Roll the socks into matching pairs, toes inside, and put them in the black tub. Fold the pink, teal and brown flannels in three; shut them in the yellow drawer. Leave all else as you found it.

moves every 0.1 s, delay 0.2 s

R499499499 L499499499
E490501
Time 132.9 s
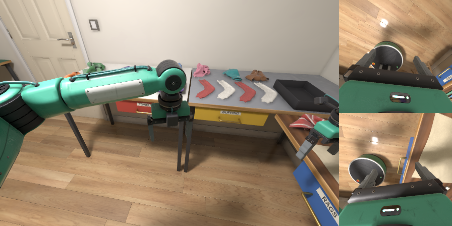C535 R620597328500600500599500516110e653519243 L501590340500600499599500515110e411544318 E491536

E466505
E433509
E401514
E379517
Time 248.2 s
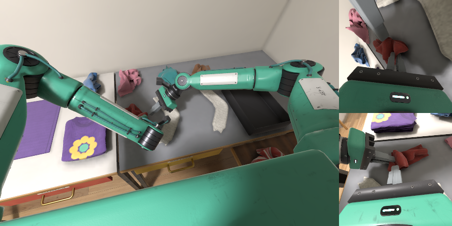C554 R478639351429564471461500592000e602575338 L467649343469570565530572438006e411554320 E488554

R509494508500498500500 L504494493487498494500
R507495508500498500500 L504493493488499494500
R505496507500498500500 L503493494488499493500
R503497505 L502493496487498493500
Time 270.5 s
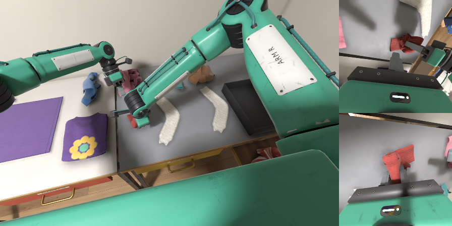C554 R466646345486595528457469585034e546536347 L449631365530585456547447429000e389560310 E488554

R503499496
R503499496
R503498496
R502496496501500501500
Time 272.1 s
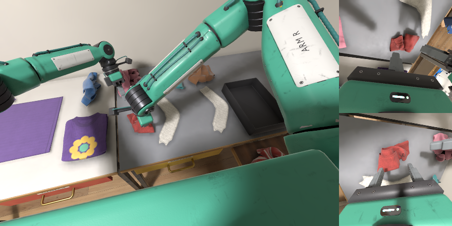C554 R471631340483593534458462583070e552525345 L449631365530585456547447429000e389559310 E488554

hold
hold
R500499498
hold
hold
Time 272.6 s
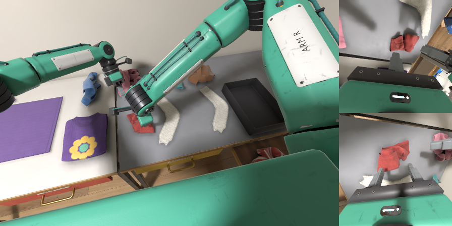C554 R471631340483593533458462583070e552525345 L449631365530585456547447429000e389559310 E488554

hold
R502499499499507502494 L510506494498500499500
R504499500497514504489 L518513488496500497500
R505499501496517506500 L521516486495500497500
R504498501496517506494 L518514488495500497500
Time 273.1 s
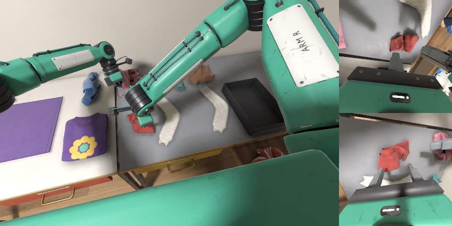C554 R471631340483593534462463585066e552525345 L450632364530584455547446430000e390560310 E488554

R503498500496517505500e506505502 L515514490495500497500
R502498501496517505494 L511513492495500497500
R501498501497517505500 L508513494495500497500
R502499501496517505495 L505512496496500497500
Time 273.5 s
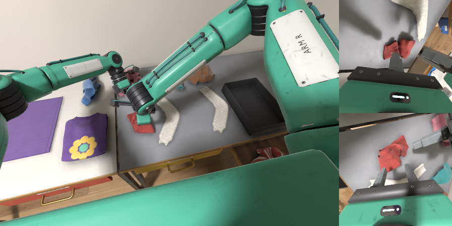C554 R472631340484594532488466593053e555528346 L458639359534579449544439434000e393567311 E488554

R501499501496517505500 L502511498497500497500
R501499501496517505494 L499510499497500497500
R500499501496517505500 L497509500497500498500e511508504
R500499502496517505494 L495507501497500498500
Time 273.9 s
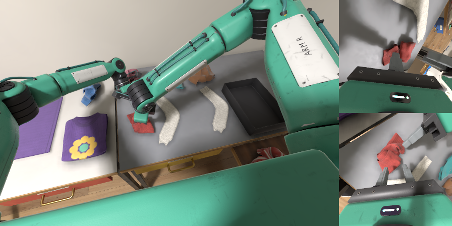C554 R473630341486594530514472595042e558531347 L460644358538574444541433438000e396573311 E488554

R500499502497517506500 L494505502
R500500502497517505500e502505501 L493504501499500499500
R498501504496518504500 L493502502499500499500
R496501506496518504496 L493501502
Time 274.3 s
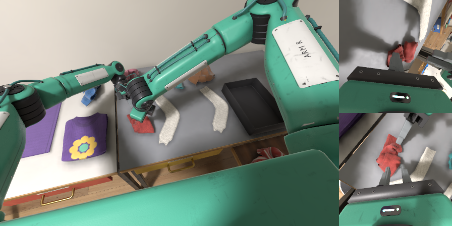C554 R472630342486595528540479589030e560535347 L458648359540570441539429441000e398576312 E488554

R494503509496518504500 L494500502499500500500
R492505511496517504500 L496500501498500500500
R491507512496517504500
R491508512496518504496
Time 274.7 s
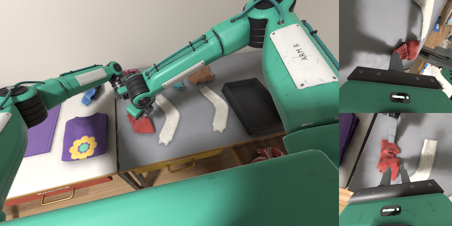C554 R471631345488596526564487576026e560538348 L455649360541569440538428443000e399577312 E488554

R492509510495518504500e493513501
R493510507496516504500
R495511504497511502500
R497512502498505501500
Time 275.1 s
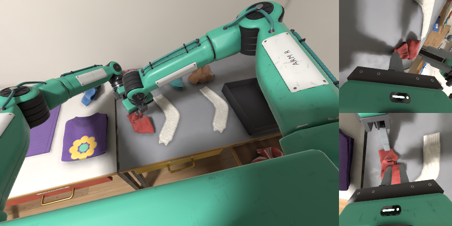C554 R467635350489597523582496557022e558543349 L455649360541568439538427443000e400577312 E488554

R498515501499502500500
R499517500499501500500
R499518500499501500500
R499518500499501499500
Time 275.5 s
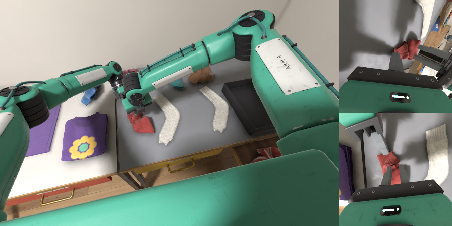C554 R465640352489597521588499548022e556548349 L455649360541568439538427443000e400577312 E488554

R500511500
R501504499
R501500499
hold
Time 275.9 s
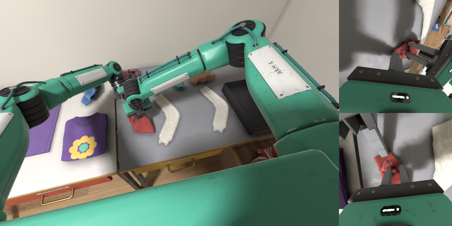C554 R465648352491598519588499547022e554553349 L455649360541568439538427443000e400577312 E488554

hold
hold
L500499499
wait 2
L501495498
L502491497
L503491496
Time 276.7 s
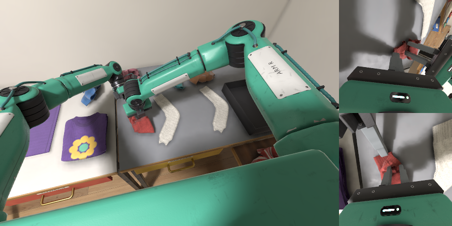C554 R465648352491598519588499547022e554553349 L455649360541568439538427443000e400577312 E488554

L504494496
L504498496
L504501495
L504504494
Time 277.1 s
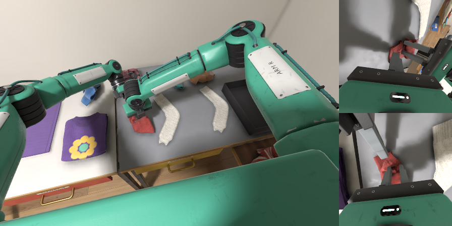C554 R465648352491598519588499547022e554553349 L456646359541568439538427443000e398576312 E488554

L504506494
R502498497499502500500 L503504495
R503498494498503500500 L501501497
R505497491498503500500
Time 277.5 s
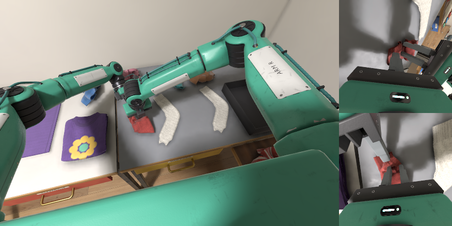C554 R465648352491598519588499547022e554553349 L457648357541568439538427443000e398577311 E488554

R507497488499503500500e501497500
R507496487499503500500
R507496487499503499500
R507496487497505499500
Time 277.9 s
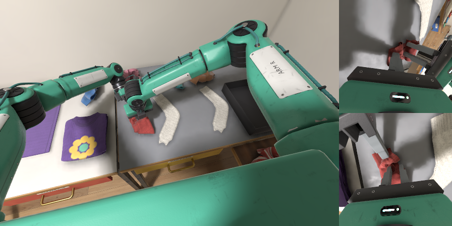C554 R466647350492598517590500543022e555552349 L457648357541568439538427444000e398577311 E488554

R506495487496507499500
R506495487496508499500
R506495487497508499500
R506496487497507498500
